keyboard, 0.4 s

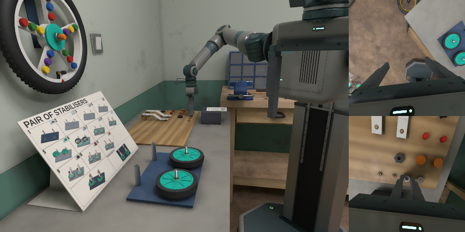R 89 411 1384, 0 100 0, 23 0 97, 23. L 243 137 403, 0 100 0, -72 0 70, 128. Base. Camera 442, -1 29 96, 100 4 0

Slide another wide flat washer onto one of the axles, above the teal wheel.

R> a13 r68 s40 x5
